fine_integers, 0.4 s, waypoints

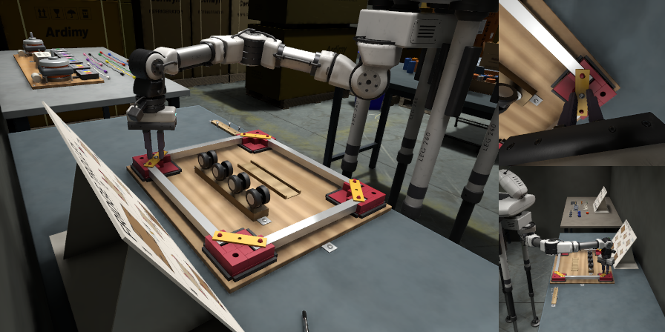R 843 -42 47, 0 0 -100, 96 -28 0, 18. Base. Camera 917 778 420, -34 -83 -45, -93 36 5
84305,-4205,4731,-25153,-18818,18,1753,0,0,0

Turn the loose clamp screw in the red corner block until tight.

84311,-4212,4723,-14412,-27914,7,1752,0,2,0
